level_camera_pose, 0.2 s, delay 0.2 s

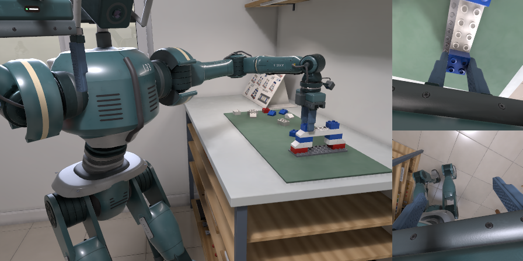R -225 72 434, 0 100 0, -70 0 -72, 110. L 371 320 998, 0 100 0, 18 0 -98, 31. Base. Camera 1266, -1 31 95, 100 4 0
R444518359500600500430500428110 L593580499500600500518500402031 B500500500

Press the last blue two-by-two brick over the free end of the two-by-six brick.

L593580499500600500518500402045
